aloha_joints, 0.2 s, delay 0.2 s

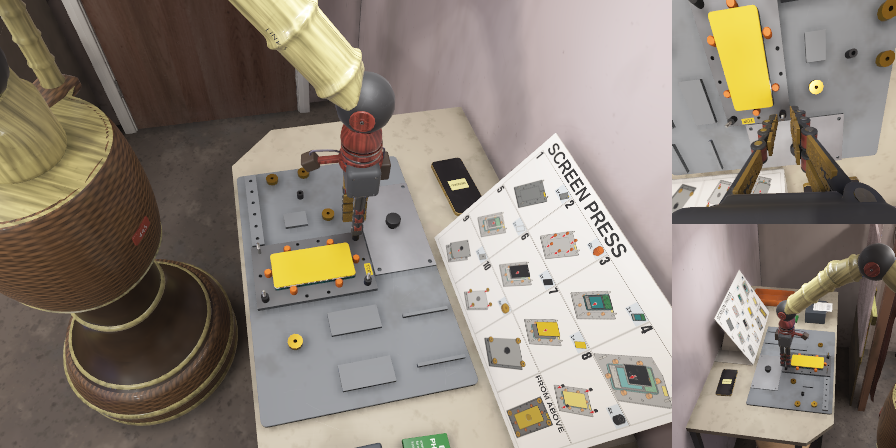R joints -6 25 30 83 0 41 -14, 645 61 77, 0 0 -100, -34 94 0, 20. Torso joints 231. Base. Camera 716 -440 779, -12 56 -82, 97 24 2
[-0.097, 0.444, 0.515, 1.452, 0.001, 0.719, -0.250, 0.15, 0.231, 0.000, 0.000, 0.000]

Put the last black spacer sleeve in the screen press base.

[-0.182, 0.280, 0.555, 1.617, -0.001, 0.688, -0.160, 0.19, 0.231, 0.000, 0.000, 0.000]
